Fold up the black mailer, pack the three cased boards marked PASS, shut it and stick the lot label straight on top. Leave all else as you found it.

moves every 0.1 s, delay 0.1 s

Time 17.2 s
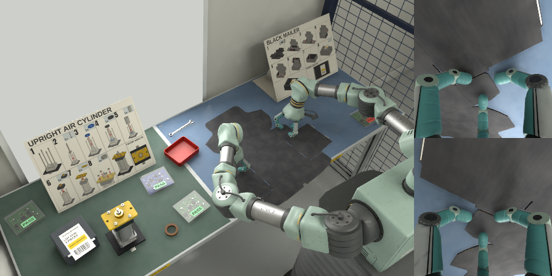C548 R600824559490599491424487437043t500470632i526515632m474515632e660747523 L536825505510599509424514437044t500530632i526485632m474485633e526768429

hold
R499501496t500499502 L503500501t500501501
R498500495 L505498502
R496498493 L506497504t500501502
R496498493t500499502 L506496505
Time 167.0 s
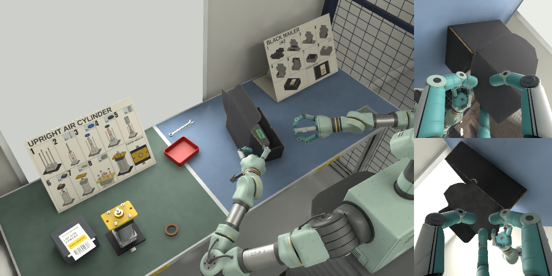C548 R598795530404526511498532405026t500478633i518510632m482510633e723768514 L556794500520526594409469528026t500521633i516490631m480491634e519792381

R503502499513498500500 L502504497i504494504m509502494
R503501500520498495500t500496500i504502500m497502500e501508496 Lm509502494
R504502499533496490500t500495500i504503500m496503500e501510495 Lm510502494
R505502498540494488500m497502500e501514493 Li505494505m510502494
R505501496534494490500e502512493 Li505493505m510502494
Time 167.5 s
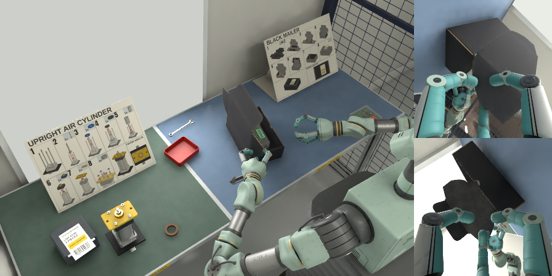C548 R599796530405529515505558418036t500474633i522513633m478513633e724771512 L556794500520525595410467527025t500521633i517490631m481490633e521794380

R506501494e503511493 Li506493505
R507500490509498497500i501500500e506511491
R511500487e509511489
R517496488
R524492491 Li506493506m508503494
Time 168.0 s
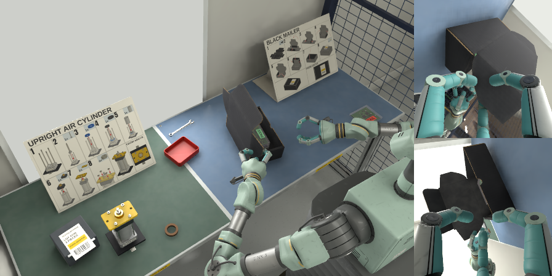C548 R603796527407531517511571431038t500473633i523513633m477513633e727775508 L556794500520525595410467527026t500521633i518490632m482489633e521794380

R533486496 Li506492506
R538480498500500499500t500497500i503502500m496502500
R529472491497500491500t500493504i510506508m489506508 Lm508503493
R514465480494499481500t500485512i517510513m483510513 Li503494504m507502495
R500460469491498472500t500476513i518510511m482510511e477454532 Li497504498m500500499
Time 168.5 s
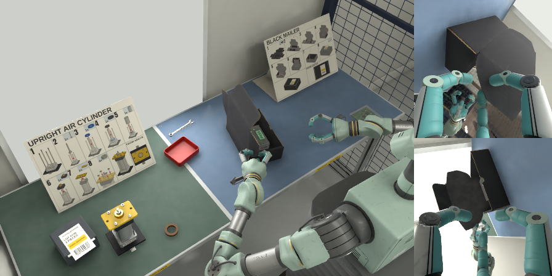C548 R614787524410541516518567428065t500462641i536521643m464521643e737765507 L557795500520525595410467527027t500521633i523483637m489491628e521794380

R494458464490497468500t500475509i519511506m481511506 L499499499i496506496m498500502
R493458461490497466500 Lm497499503
R493458461490497465500i508505501 L499499499500500501500i498503497m496499503
R493458461490498465500 Lm496499503
R493459462490498465500 Lm496499502
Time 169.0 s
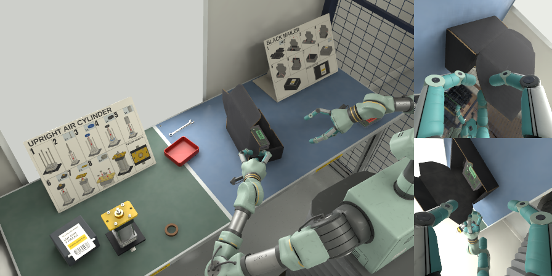C548 R611775511433574506543546422103t500440647i551530647m449530646e718746522 L556795500519525595410466527025t500521633i519489633m485490631e521795380

R489461465490498465500
R484465470490498465500
R474476481490498466500
R464488493491499468500
R453501506491499469500
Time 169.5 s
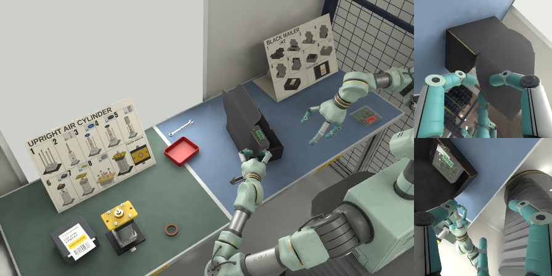C548 R605764501472596493558511419103t500440647i552530647m449530646e686725527 L556795500519525595410466527026t500521633i519489632m482490632e521795380

R445509515492499470500
R444513519493499473500
R446514519494499475500
R457512516495499480500
R473507510 L502498499
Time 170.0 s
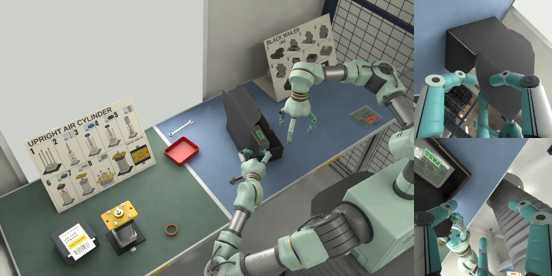C548 R585769507508598482558481421103t500440647i552530647m449530646e651716519 L556795500519525595410466527026t500521633i519489632m482490632e521795380

R487502506499500494500
hold
R501499501
hold
hold
